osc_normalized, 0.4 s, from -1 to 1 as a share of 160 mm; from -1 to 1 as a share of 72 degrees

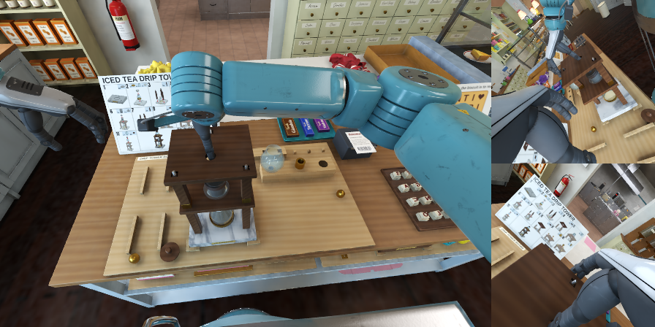R 480 37 1091, 2 -4 -100, 100 1 2, 86, tips 15 -3 126, 24 98 127, 7 98 125. L 469 304 1123, 0 0 -100, -26 97 0, 66, tips 15 -6 124, 24 -87 125, 6 -87 125. Base. Camera 118 -7 1439, 63 -6 -78, -10 -100 0

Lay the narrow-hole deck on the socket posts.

[-0.004, 0.000, 0.064, 0.000, 0.000, 0.000, -0.77, -0.001, -0.024, -0.010, 0.000, 0.008, -0.005, 0.000, 0.019, 0.000, 0.000, 0.000, 0.000, 0.000, 0.000, 0.000, -0.38, 0.000, 0.000, 0.000, 0.000, 0.000, 0.000, 0.000, 0.000, 0.000, 0.000, 0.000, 0.000]
